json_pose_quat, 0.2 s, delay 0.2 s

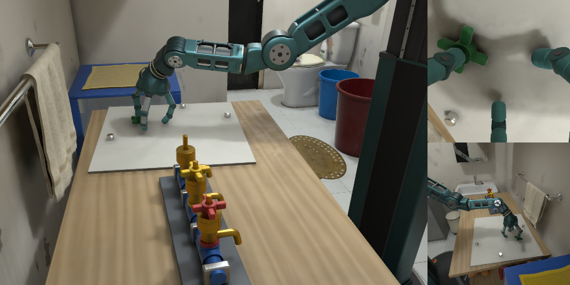R 571 -402 32, 14 -12 -98, -33 93 -16, 77, tips 0 -48 152, 40 23 152, -40 23 153. Base. Camera 968 602 504, -47 -75 -46, -85 53 0
{"arm": {"position": [0.571, -0.402, 0.032], "rotation": [0.058, -0.170, 0.981, -0.073], "gripper": 0.077, "thumb": [0.000, -0.048, 0.152], "index": [0.040, 0.023, 0.152], "middle": [-0.040, 0.023, 0.153]}, "base": [0.000, 0.000, 0.000]}

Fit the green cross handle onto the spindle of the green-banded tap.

{"arm": {"position": [0.531, -0.383, 0.029], "rotation": [0.055, -0.170, 0.982, -0.067], "gripper": 0.075, "thumb": [0.000, -0.045, 0.153]}}
